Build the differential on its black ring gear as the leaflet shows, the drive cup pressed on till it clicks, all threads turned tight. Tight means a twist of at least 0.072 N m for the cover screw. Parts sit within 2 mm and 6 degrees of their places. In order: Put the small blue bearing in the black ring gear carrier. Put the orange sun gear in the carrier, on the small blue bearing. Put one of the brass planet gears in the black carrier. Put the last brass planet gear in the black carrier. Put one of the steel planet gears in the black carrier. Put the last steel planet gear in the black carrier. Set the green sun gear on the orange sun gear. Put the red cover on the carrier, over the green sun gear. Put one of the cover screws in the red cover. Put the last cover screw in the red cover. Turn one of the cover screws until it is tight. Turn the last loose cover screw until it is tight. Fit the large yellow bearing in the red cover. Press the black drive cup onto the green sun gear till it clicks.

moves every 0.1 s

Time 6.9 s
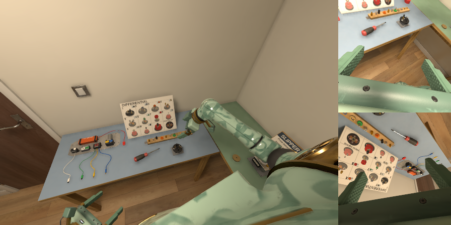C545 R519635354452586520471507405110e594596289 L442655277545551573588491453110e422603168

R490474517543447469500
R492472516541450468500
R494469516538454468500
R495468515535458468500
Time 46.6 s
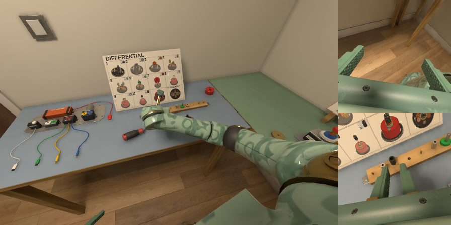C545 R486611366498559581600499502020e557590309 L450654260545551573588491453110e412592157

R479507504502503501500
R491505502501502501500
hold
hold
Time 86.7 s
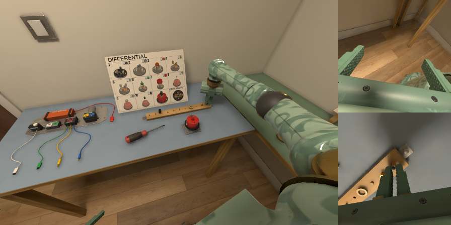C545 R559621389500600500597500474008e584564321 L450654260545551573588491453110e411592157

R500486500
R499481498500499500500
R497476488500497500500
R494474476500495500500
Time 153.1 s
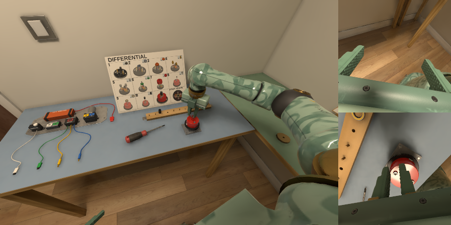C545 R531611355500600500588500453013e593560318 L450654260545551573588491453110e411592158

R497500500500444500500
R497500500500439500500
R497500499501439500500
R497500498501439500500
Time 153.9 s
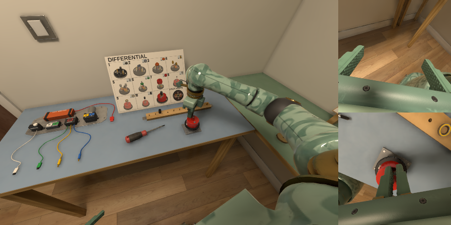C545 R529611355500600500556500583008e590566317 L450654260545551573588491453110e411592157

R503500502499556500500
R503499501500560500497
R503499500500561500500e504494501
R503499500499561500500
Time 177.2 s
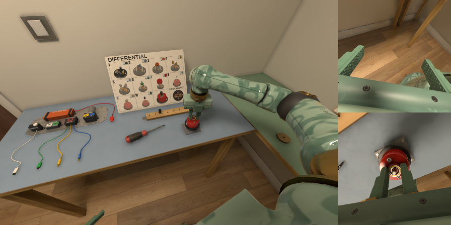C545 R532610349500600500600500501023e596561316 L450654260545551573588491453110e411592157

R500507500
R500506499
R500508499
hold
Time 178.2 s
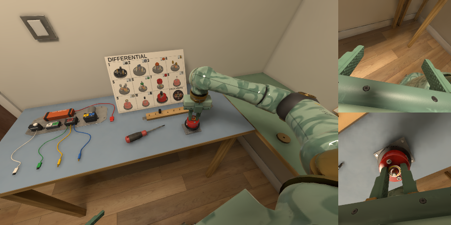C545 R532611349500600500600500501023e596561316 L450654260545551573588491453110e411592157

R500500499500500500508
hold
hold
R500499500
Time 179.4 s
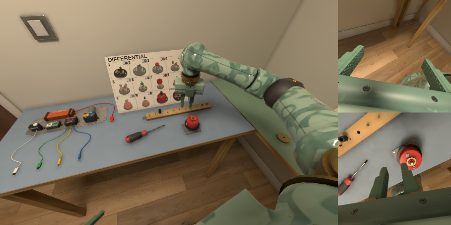C545 R520594356500600500600500494025e583553324 L450654260545551573588491453110e411592157

R457497524500507500500
R457505524500507500500
R458513523500507500500
R461520522501507500500
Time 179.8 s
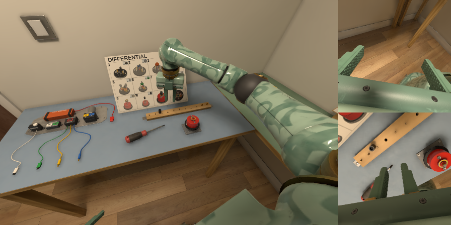C545 R502596366501600499599499483025e562553329 L450654260545551573588491453110e411592157

R467528518501506500500
R474533514501506501500
R485530509501504501500
R494523504501502500500
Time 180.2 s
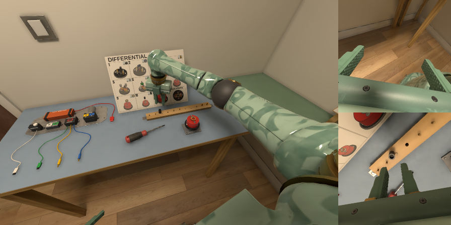C545 R491606372500600499597499476025e547558327 L450654260545551573588491453110e411592157

R499513501501501500500
hold
hold
hold
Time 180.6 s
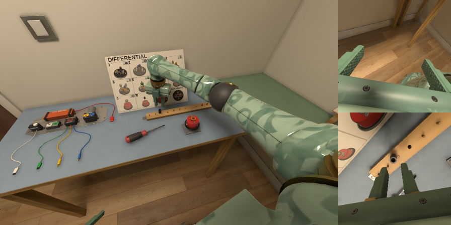C545 R490611373501600500597499475025e546559326 L450654260545551573588491453110e411592157

R500508501
R500516503
R499520502
R500518501
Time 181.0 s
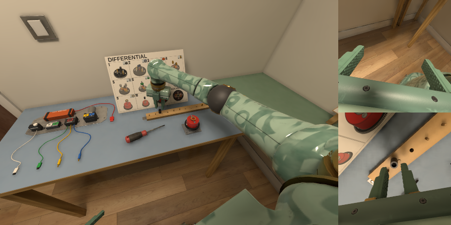C545 R490616373501600500597499475025e544561325 L450654260545551573588491453110e411592157

R501514500
R500510500
R500506500
R500503499
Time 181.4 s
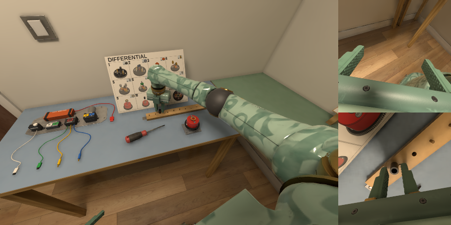C545 R490621374501600500597499475025e543563324 L450654260545551573588491453110e411592157

hold
hold
R500500500500500500475
hold
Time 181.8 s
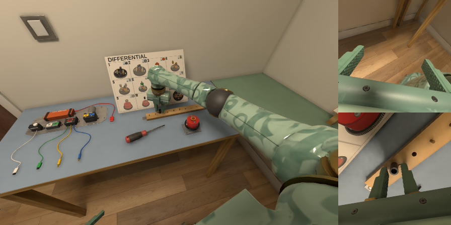C545 R490621374501600500597499475016e543563324 L450654260545551573588491453110e411592157

hold
hold
hold
hold
R501495500
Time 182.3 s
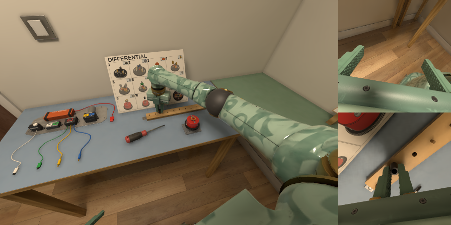C545 R490621374501600500597499475015e543563324 L450654260545551573588491453110e411592157

R501491500
R500486500
R501482498
R509476494
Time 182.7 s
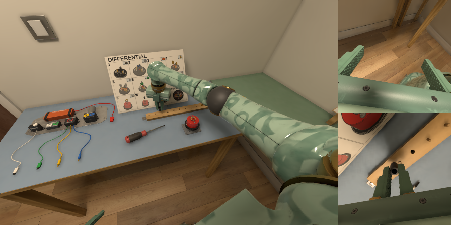C545 R490616373501600500597500475015e545562325 L450654260545551573588491453110e411592157

R519474489
R529476483
R537479478500500500500
R541483476
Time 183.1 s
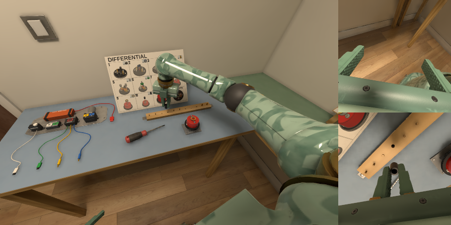C545 R499607368500600501597500475015e561560327 L450654260545551573588491453110e411592157

R542486475
R543490474
R542492474
R541495476
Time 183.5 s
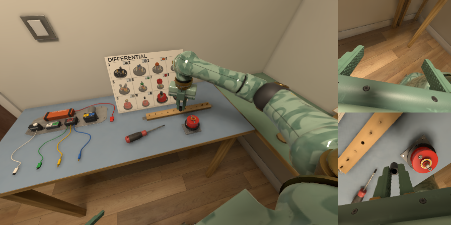C545 R519601356500600501597500475015e583557323 L450654260545551573588491453110e411592157

R537498477
R528501483
R518504489
R509504495
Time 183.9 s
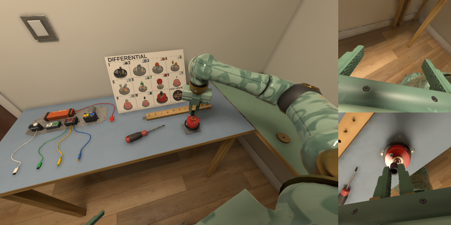C545 R531602349500600501597500475015e595555318 L450654260545551573588491453110e411592158

hold
hold
hold
R500500499
R500502500
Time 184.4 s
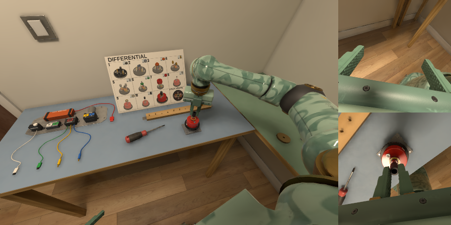C545 R531602349500600500597500475015e596555317 L450654260545551573588491453110e411592157

R500504500
R500505500
R500505500
R500505500
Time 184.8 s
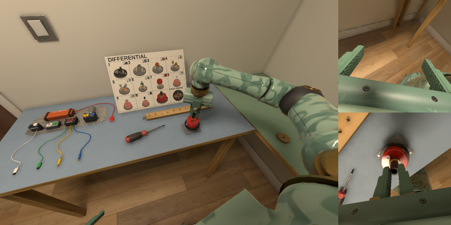C545 R531605349500600500597500475015e596556317 L450654260545551573588491453110e411592157

R500505499
hold
hold
hold
R501502500
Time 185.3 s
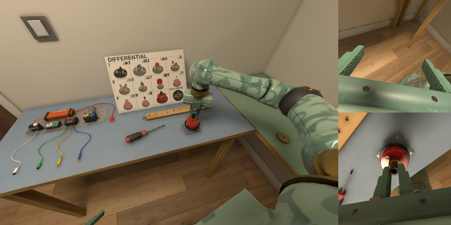C545 R531606349500600500597500475015e596557317 L450654260545551573588491453110e411592157

R501504500
R500506500
R500507500
R501507500
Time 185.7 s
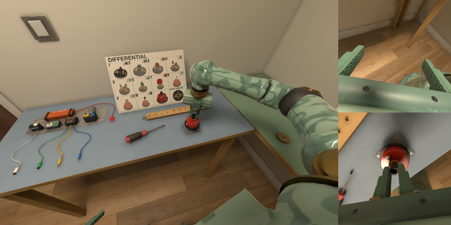C545 R531606349500600501597500475015e596557317 L450654260545551573588491453110e411592158

hold
R501507500
hold
R501506500
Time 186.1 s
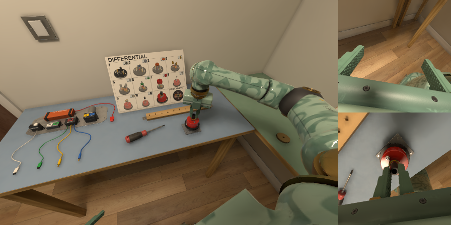C545 R531606349500600501597500475015e596557317 L450654260545551573588491453110e411592158

R501504500
R501501500
R501500500
R500500500500500500510
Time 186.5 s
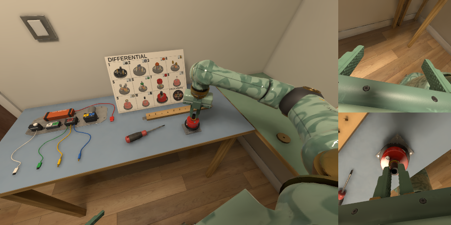C545 R532606349500600500597500475015e596557317 L450654260545551573588491453110e411592157

R500500500500500500509
hold
hold
R500498500
R500491500
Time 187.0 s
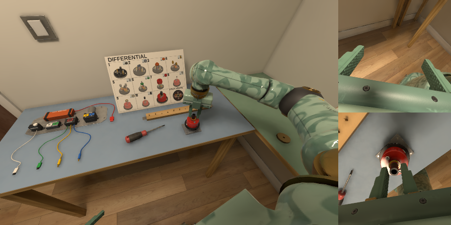C545 R531606349500600500597500475024e596557317 L450654260545551573588491453110e411592157

R501484500502500500500
R504480500507497499500
R509478501513493499540
R516477502516491499540
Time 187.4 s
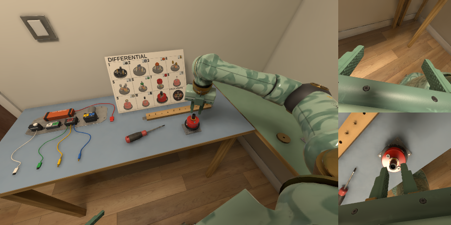C545 R533599349501600507598501478024e599554316 L450654260545551573588491453110e411592157

R522477503516491498540
R526479505517491498536
R526482505517491499500
R525487504517491499500
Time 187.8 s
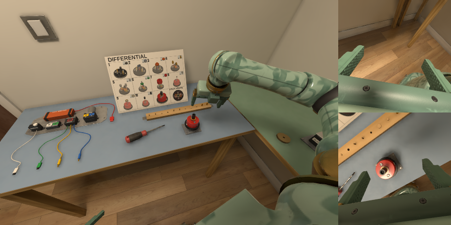C545 R542590351500595531600503492100e611548308 L450654260545551573588491453110e411592157

R521490504516491498500
R515493503516491498500
R510496502515492499500
R505498500510494499500
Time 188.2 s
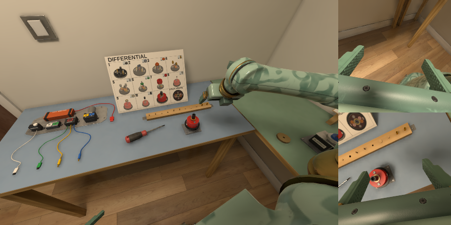C545 R550586353496583555600501507100e621541298 L450654260545551573588491453110e411592157

hold
hold
hold
hold
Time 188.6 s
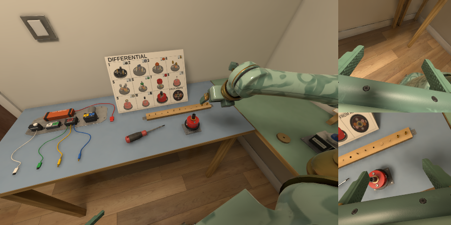C545 R551586352495582557600500510100e622540296 L450654260545551573588491453110e411592157

hold
R500500500
hold
hold
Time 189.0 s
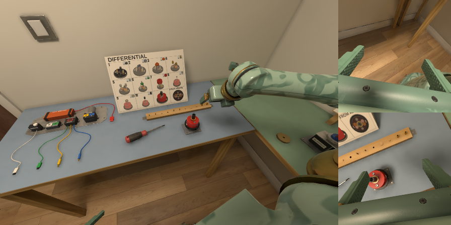C545 R551586352495582557600500510100e622540296 L450654260545551573588491453110e411592157

hold
hold
hold
hold
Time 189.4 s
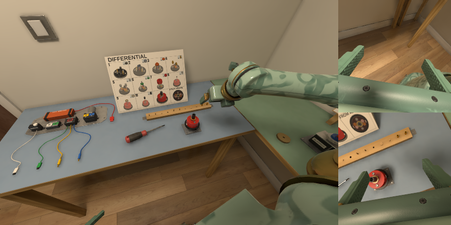C545 R550586352495582557600500510100e621540297 L450654260545551573588491453110e411592157

done
